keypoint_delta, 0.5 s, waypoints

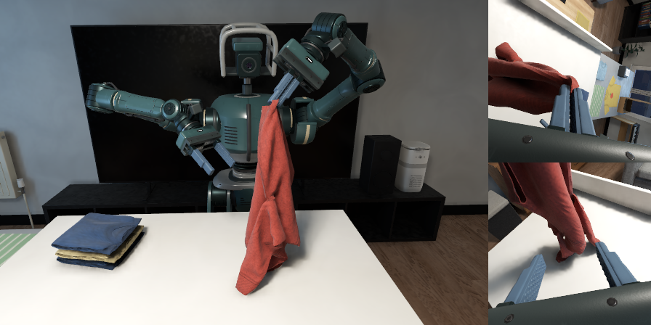R -64 263 728, 62 58 -54, -65 -1 -76, 67. L 67 89 644, -59 71 -39, -76 -64 -1, 4. Base. Camera 1373, 0 33 94, 100 1 0

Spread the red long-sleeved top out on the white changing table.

R514480495499500501507500505 L511498479483503545475497537 B500500500
